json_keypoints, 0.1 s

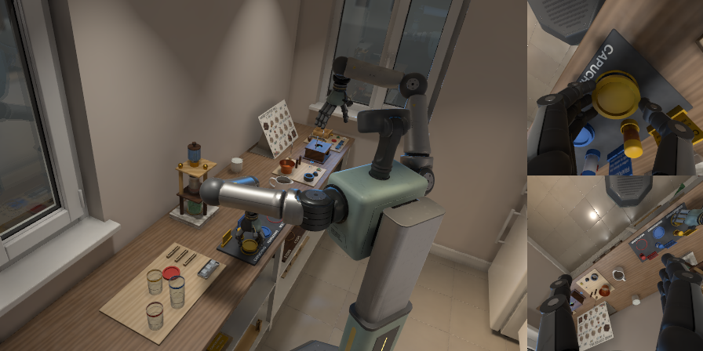R 525 -194 562, 0 0 -100, 0 100 0, 126, tips 0 -75 145, 23 74 147, 0 74 147, -23 74 147. L 460 223 51, -1 -3 -100, 35 93 -3, 67, tips 0 44 145, 23 -35 147, 0 -41 147, -23 -33 146. Base. Camera -645 906 1198, 72 -47 -52, -50 -86 9
{"right": {"points": [525.1, -193.7, 681.8, 524.8, -266.9, 561.9, 524.8, -120.8, 561.7], "thumb": [0.0, -75.3, 145.1], "index": [23.0, 73.6, 146.7], "middle": [0.0, 73.6, 146.7], "ring": [-23.0, 73.6, 146.7]}, "left": {"points": [461.4, 226.6, 171.0, 475.3, 263.8, 49.8, 444.6, 182.9, 52.3], "thumb": [0.0, 43.5, 144.8], "index": [23.0, -35.4, 146.7], "middle": [0.0, -40.8, 146.6], "ring": [-23.0, -33.1, 146.5]}, "base": [0.0, 0.0, 0.000]}

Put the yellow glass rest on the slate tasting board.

{"right": {"points": [525.1, -193.7, 681.9, 524.7, -266.9, 562.0, 524.8, -120.8, 561.8]}, "left": {"points": [461.7, 226.5, 166.2, 472.8, 256.7, 45.2, 447.4, 189.6, 47.4], "thumb": [0.0, 36.5, 144.9], "index": [23.0, -32.6, 146.4], "middle": [0.0, -31.2, 145.9], "ring": [-23.0, -32.1, 146.2]}, "base": [0.1, 0.0, 0.000]}
